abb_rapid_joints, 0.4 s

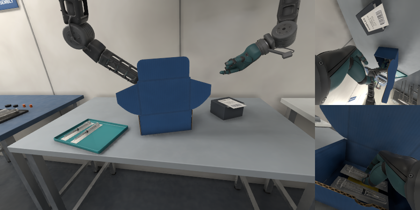R joints -25 15 -70 74 95 55 -44, 69 12 35, 19 29 -94, 98 -14 15, 10, tips 15 28 125, 16 60 125, 7 45 63, -10 44 55. L joints 19 86 -85 110 129 -56 100, 122 279 261, -2 -99 -17, 74 -13 66, 29, tips 15 -16 124, 15 -77 125, 6 -43 74, -10 -40 66. Torso joints 654. Base. Camera 672 -141 366, -91 19 -37, 23 97 -6
T_ROB_R: MoveAbsJ [-25.2,15.5,-69.5,73.6,94.9,54.5,-44.2], vmax, fine, tool0;
T_ROB_R: g_MoveTo 9.7;
T_ROB_R: Set_thumb [15.3,27.8,124.6];
T_ROB_R: Set_index [15.8,60.2,125.5];
T_ROB_R: Set_middle [6.9,44.9,62.8];
T_ROB_R: Set_ring [-10.3,43.7,55.4];
T_ROB_L: MoveAbsJ [18.6,86.3,-84.9,110.3,129.0,-55.9,99.9], vmax, fine, tool0;
T_ROB_L: g_MoveTo 28.9;
T_ROB_L: Set_thumb [14.8,-16.3,124.2];
T_ROB_L: Set_index [14.8,-77.2,125.4];
T_ROB_L: Set_middle [6.1,-43.1,74.4];
T_ROB_L: Set_ring [-10.0,-40.1,66.1];
Set_torso [654.0];
Set_base [0.0,0.0,0.0];

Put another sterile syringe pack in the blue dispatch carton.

T_ROB_R: MoveAbsJ [-30.3,19.8,-68.7,85.7,96.3,56.2,-51.8], vmax, fine, tool0;
T_ROB_R: g_MoveTo 27.9;
T_ROB_R: Set_thumb [14.8,17.6,124.7];
T_ROB_R: Set_index [15.4,76.4,125.5];
T_ROB_R: Set_middle [6.4,43.8,69.2];
T_ROB_R: Set_ring [-10.3,42.1,59.9];
T_ROB_L: g_MoveTo 28.6;
T_ROB_L: Set_thumb [14.6,-15.8,123.9];
T_ROB_L: Set_index [14.8,-76.9,125.3];
T_ROB_L: Set_middle [6.1,-43.2,74.5];
T_ROB_L: Set_ring [-10.0,-39.9,65.4];
